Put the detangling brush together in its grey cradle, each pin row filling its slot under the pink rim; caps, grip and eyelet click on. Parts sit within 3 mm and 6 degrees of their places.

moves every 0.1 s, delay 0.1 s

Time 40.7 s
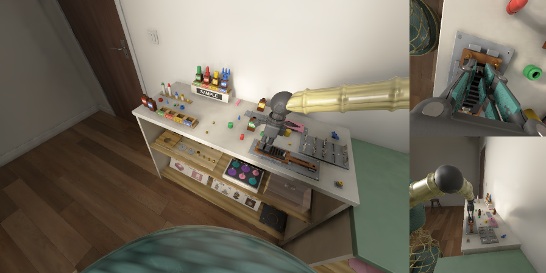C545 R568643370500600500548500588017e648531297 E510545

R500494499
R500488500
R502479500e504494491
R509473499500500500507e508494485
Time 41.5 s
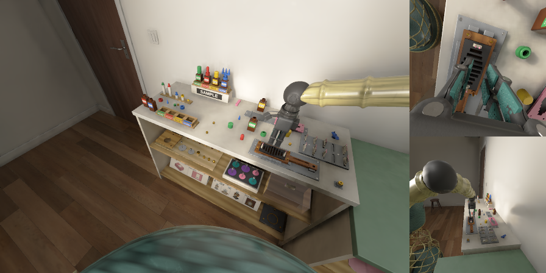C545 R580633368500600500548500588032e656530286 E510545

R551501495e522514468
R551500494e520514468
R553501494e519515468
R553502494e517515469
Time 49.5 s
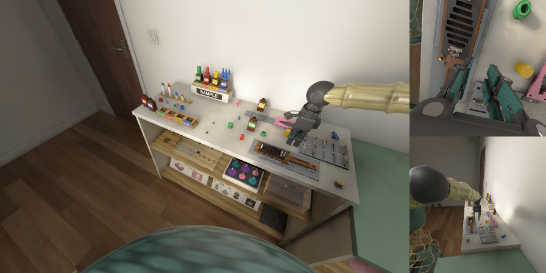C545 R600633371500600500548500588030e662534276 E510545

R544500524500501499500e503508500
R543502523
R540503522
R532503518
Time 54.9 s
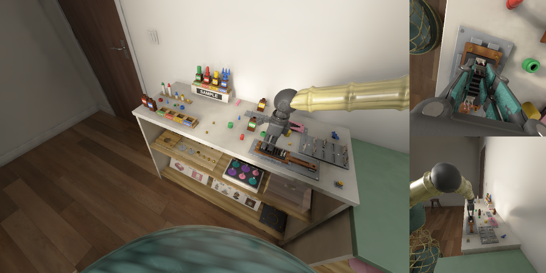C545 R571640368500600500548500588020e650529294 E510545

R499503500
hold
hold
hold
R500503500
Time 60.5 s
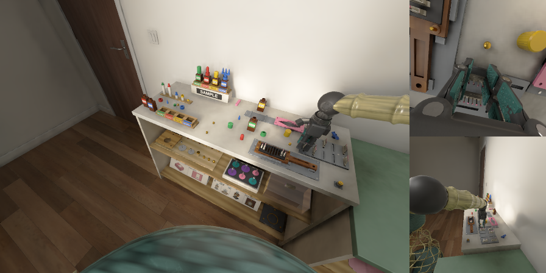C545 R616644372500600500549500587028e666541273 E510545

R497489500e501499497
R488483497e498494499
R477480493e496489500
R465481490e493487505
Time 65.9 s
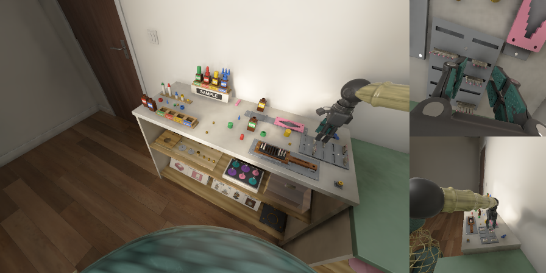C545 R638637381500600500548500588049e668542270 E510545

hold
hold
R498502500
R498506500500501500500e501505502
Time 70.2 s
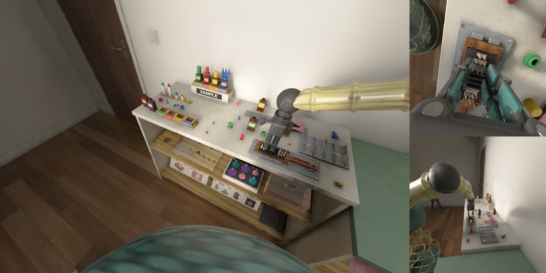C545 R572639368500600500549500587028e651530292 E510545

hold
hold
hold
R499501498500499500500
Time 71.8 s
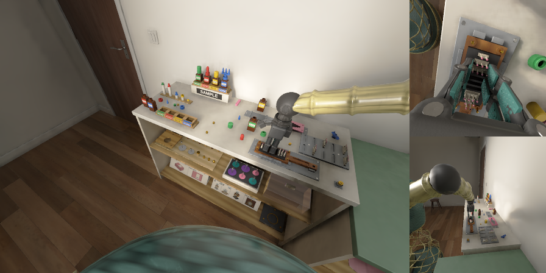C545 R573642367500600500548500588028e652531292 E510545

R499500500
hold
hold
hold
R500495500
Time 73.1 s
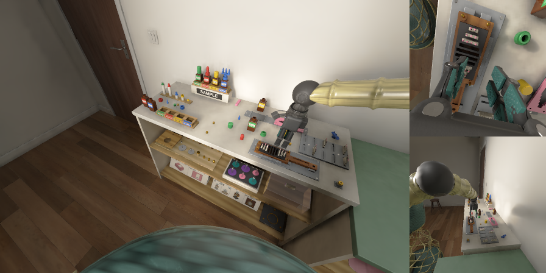C545 R587632369500600500548500588047e658531282 E510545

R548501508500500499504e513511482
R549501509e512511483
R550502509e511510484
R549501509e510511486
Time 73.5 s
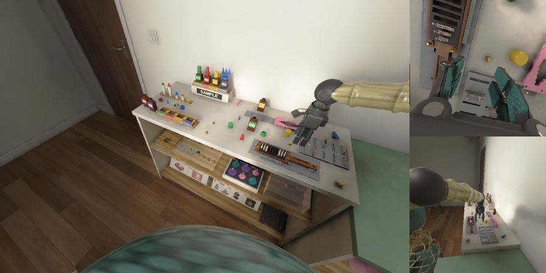C545 R609633373500600500548500588057e665536273 E510545

R548501509e509511488
R545502508
R541503507
R533504506
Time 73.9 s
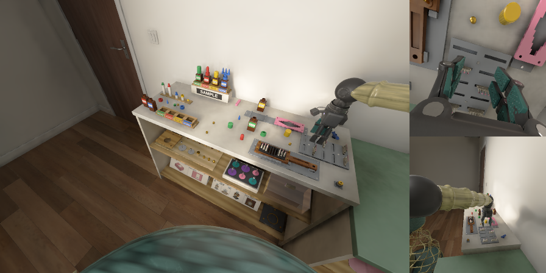C545 R631634377500600500548501588057e668541268 E510545

R525505504
R514505503
R506505501
R501503500
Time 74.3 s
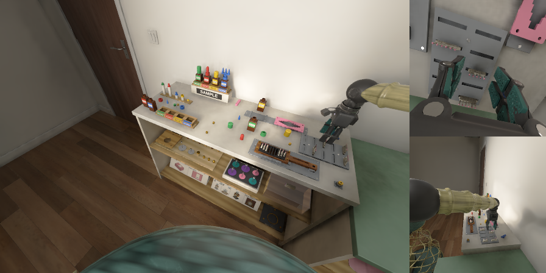C545 R642636379500600500548500588057e669543267 E510545

hold
R499499500
hold
hold
R500502500
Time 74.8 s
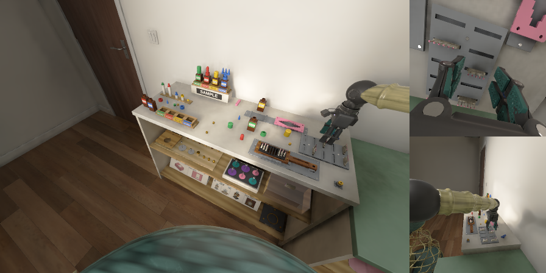C545 R643637379500600500548500588057e669543267 E510545

R500506500e502506500
R500510500
R500512500
R499512500501501500500
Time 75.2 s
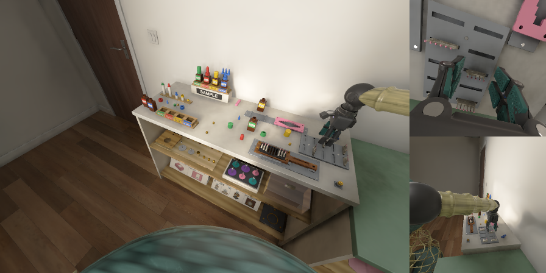C545 R643641379500600500548500588057e670545267 E510545

R499509500
R499505500500500500500
R499503500
hold
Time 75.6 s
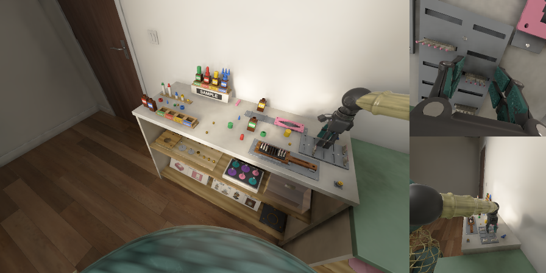C545 R643644379500600500549500587057e670546268 E510545

hold
R500499499500500500473
hold
hold
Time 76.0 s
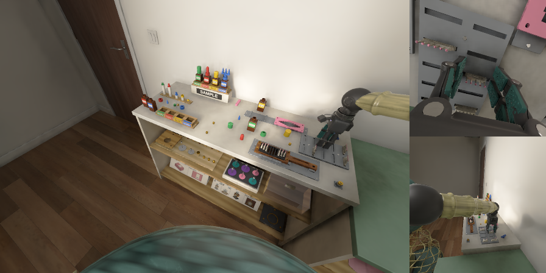C545 R643644379500600500549500587043e670546268 E510545

R499500500
hold
hold
R499495500500500500490
R498489500
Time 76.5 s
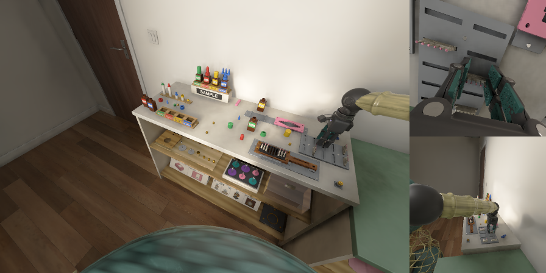C545 R643644379500600500549500587036e670546268 E510545

R490481498
R480477495
R466479492e498491498
R456484490e496491502
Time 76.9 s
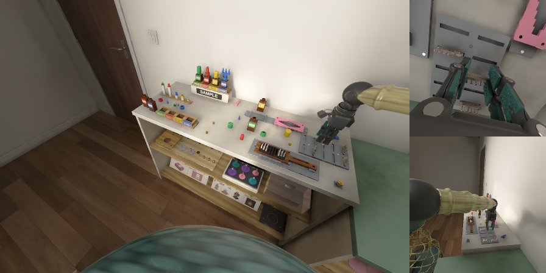C545 R637636378500600500549499587035e669543267 E510545

R452488489e494489505
R450490489e493488507
R449491488e492488510
R449492488e491488512
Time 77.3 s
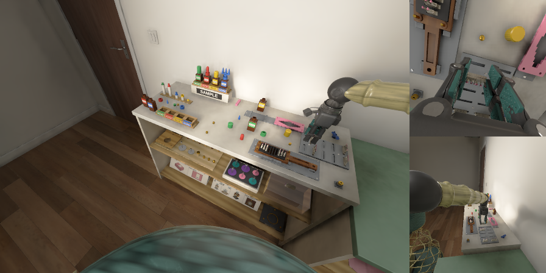C545 R616631373501600500549499587035e667538269 E510545

R450492488e489487513
R450493489500499500500e488488515
R450493489
R451495489
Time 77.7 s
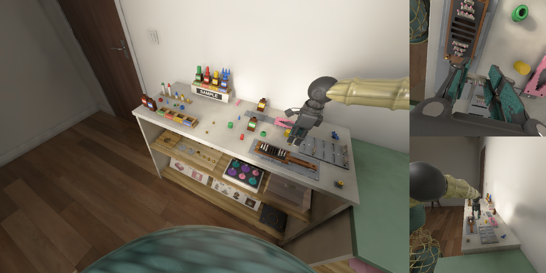C545 R594628367501600501548499588035e662532275 E510545

R460504491
R471515493e491500517
R485523497e496508514
R496524500e499510510
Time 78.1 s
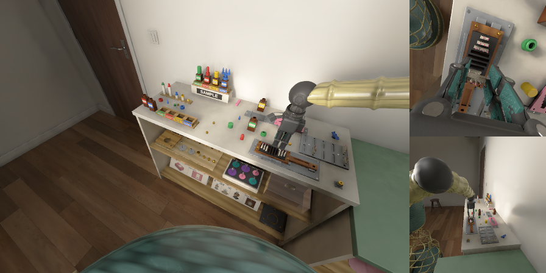C545 R579631364501600500548499588035e656528283 E510545

R500519500500500501500
R500511500
hold
R499501500
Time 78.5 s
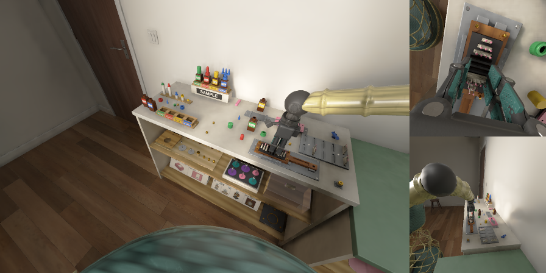C545 R578639364500600500548500588035e656531286 E510545

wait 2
R500500500
R501501499
hold
R500501500
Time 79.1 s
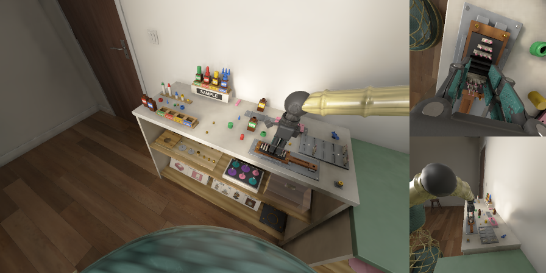C545 R579639364500600500548500588035e656531286 E510545

R499503500
R499504500
hold
hold
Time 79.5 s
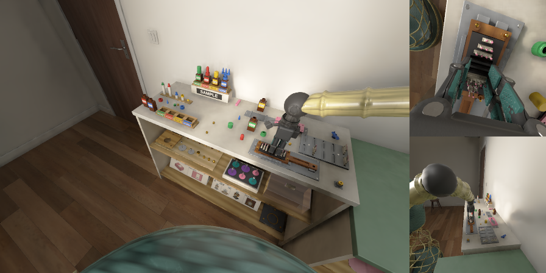C545 R579640364500600500548500588035e656531286 E510545

hold
R499503500
R499506500
R500505500
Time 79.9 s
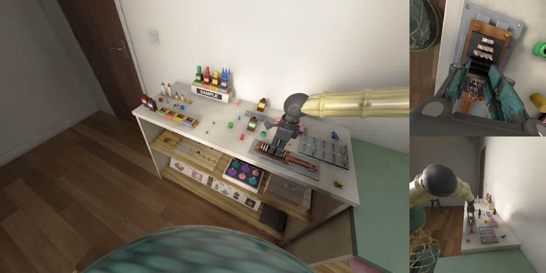C545 R579641364500600500548500588035e656532287 E510545

R500503500500500500510
hold
hold
hold
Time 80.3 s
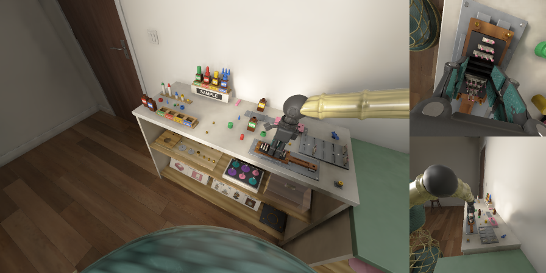C545 R579642364500600500548500588046e656532287 E510545

R500499500
R500494500
R500488499
R502479499e503495491
R508474498500500500503e506495485
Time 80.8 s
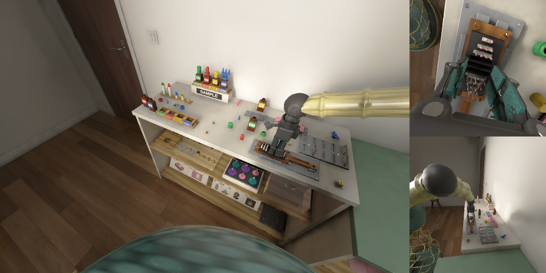C545 R579640364500600500548500588046e656531286 E510545

R525481496e514501475
R541491493500500500504e521509467
R550498492e524515463
R551501492499500500503e522516464
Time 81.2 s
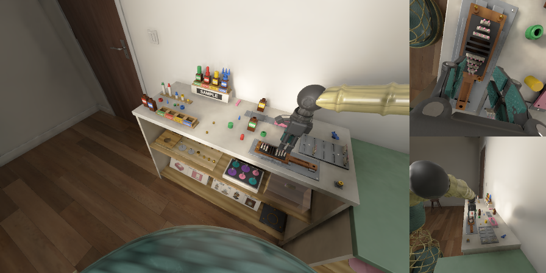C545 R589632362500600501548499588052e662532275 E510545

R550501493e519517466
R551501492e518517465
R552501492e516518467
R551501492e514518469
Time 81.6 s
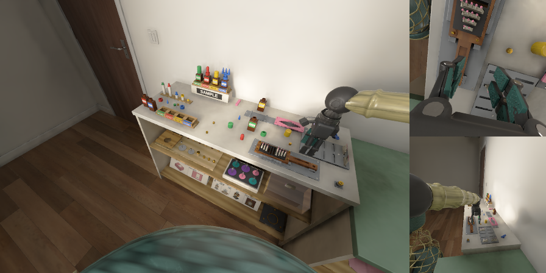C545 R612632359500600500548500588055e671539259 E510545

R550502492e512518471
R550501493500501499503e511518471
R547502493
R543503494500500499500
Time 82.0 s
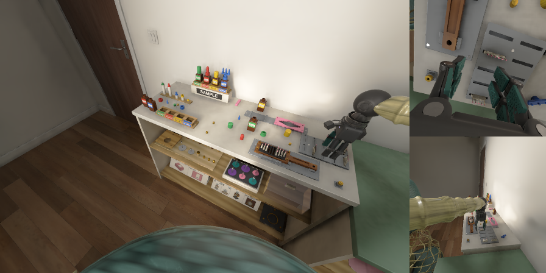C545 R634633355499600500548500587056e677548246 E510545

R536504495
R527505496
R516506498
R508505499
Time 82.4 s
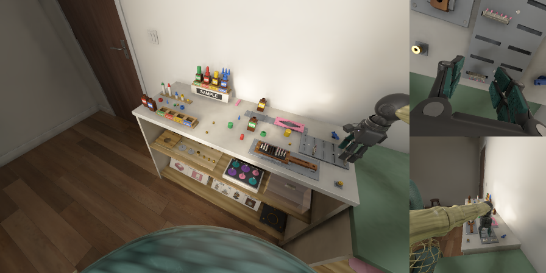C545 R650635353500600500548500587058e679553238 E510545

R502503500
hold
hold
R499502500
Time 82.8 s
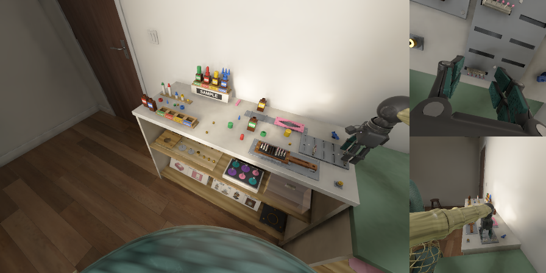C545 R653637352500600500548500587058e679554238 E510545

R499505499
R499510499
R499513500
R499512500
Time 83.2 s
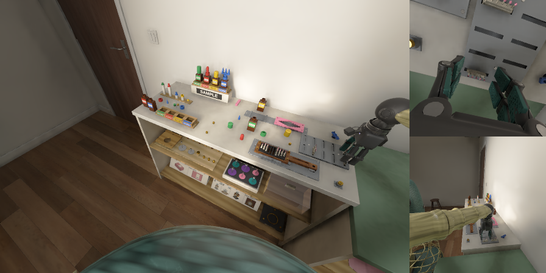C545 R652639352500600500549500587058e679554238 E510545

R499508500e501505500
R500505500
R500503500
R499501500
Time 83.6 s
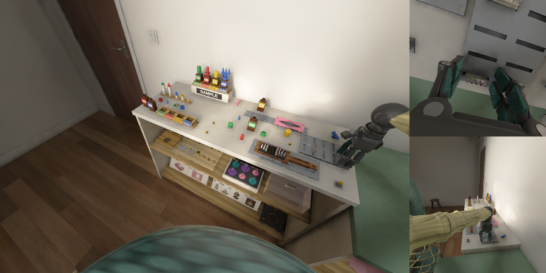C545 R652644352500600500549500587058e679555239 E510545

hold
R499499500500501500472
hold
hold
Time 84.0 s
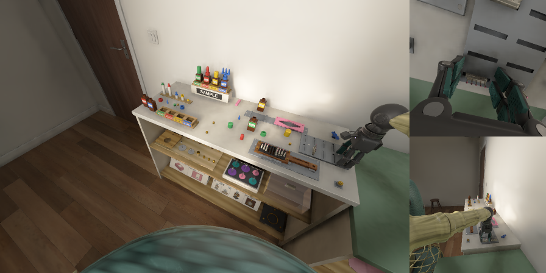C545 R652644352500600500549500587058e679555239 E510545

hold
hold
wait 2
R499499500500500500490
hold
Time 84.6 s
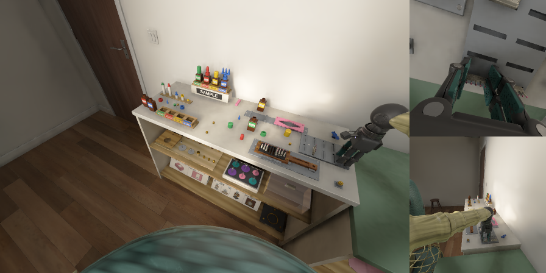C545 R652644352500600500549500587036e679555239 E510545

hold
hold
hold
R500495499
R498489500
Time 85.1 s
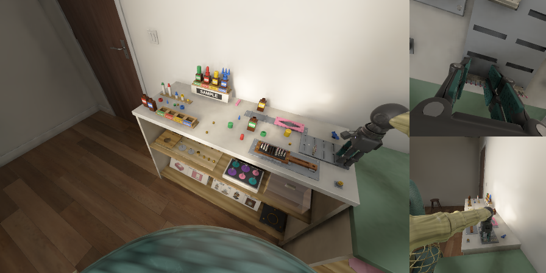C545 R652644352500600500549500587035e679555239 E510545

R488484502
R476483504
R463485507
R454488509500499500500e493483522
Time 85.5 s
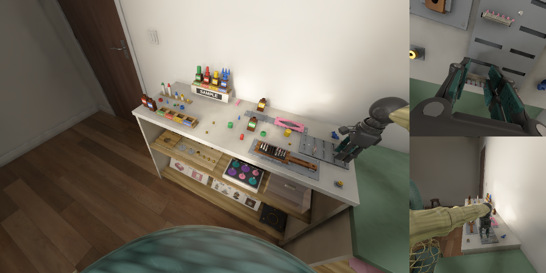C545 R645638354500600500549500587035e678553240 E510545

R450490510e491483526
R450493509e489482528
R450495509e488481529
R450495510e486482532
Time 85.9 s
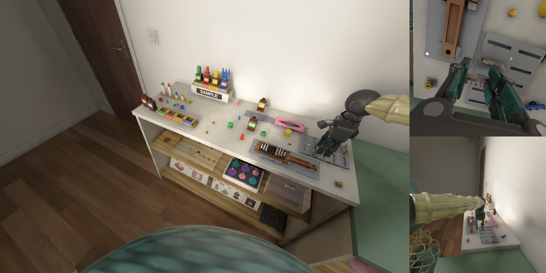C545 R624634358501600500549500587035e674544252 E510545

R449495510e484482533
R449495509e483484533
R449496509500499500500e481483534
R450496510e479482534
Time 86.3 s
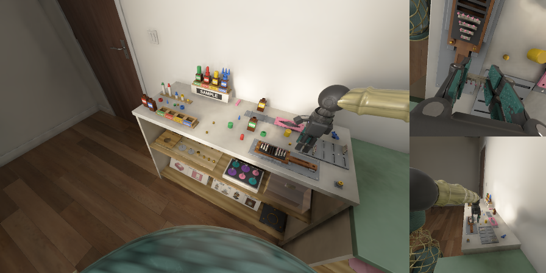C545 R602632362501600500548500588035e667536266 E510545

R450497510e478485534
R450497509e477487534
R453500509e476488533
R459503508e478492530
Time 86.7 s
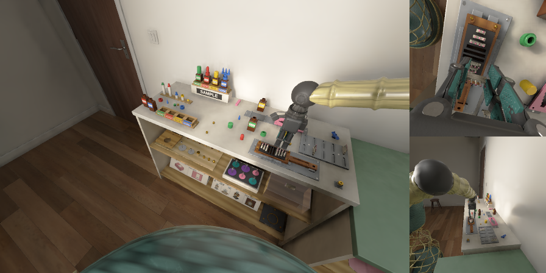C545 R580631366501600500548500588035e657529282 E510545

R474512505
R489518502
R498517500
R499510501
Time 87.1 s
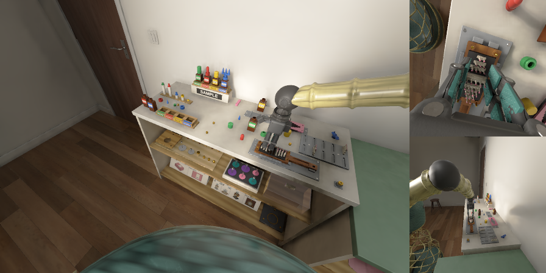C545 R571637368501600499548500588035e650528293 E510545

R499505500
hold
hold
hold
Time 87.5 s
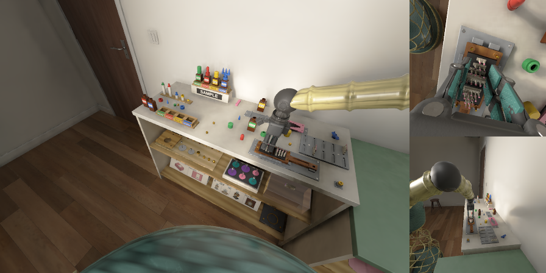C545 R571639368501600500548500588035e650529294 E510545

hold
R500500500
R501501500
R501502500
R500502500
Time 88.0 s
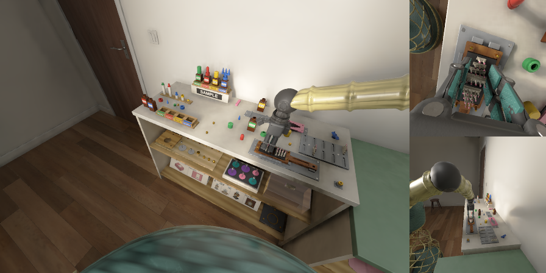C545 R571639368501600500548500588035e650529294 E510545

R499502500
R499503500
hold
hold
